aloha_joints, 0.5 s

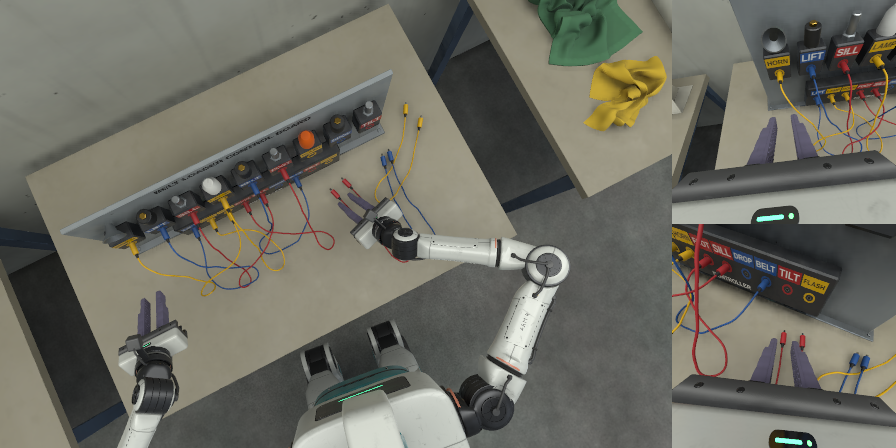R joints 96 48 -109 112 -131 44 60, 581 -133 62, 64 30 -71, 42 -91 -1, 26. L joints 122 85 -98 128 -108 78 52, 487 381 239, 70 9 -70, 13 -99 0, 26. Torso joints 305. Base. Camera 398 -32 1284, 11 -4 -99, -34 -94 0
[2.122, 1.482, -1.715, 2.236, -1.892, 1.356, 0.900, 0.21, 1.670, 0.845, -1.905, 1.961, -2.295, 0.767, 1.051, 0.20, 0.305, 0.000, 0.000, 0.000]

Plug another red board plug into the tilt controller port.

[2.116, 1.486, -1.720, 2.241, -1.901, 1.348, 0.904, 0.21, 1.541, 0.716, -1.885, 1.765, -2.369, 0.706, 1.071, 0.20, 0.309, 0.000, 0.000, 0.000]
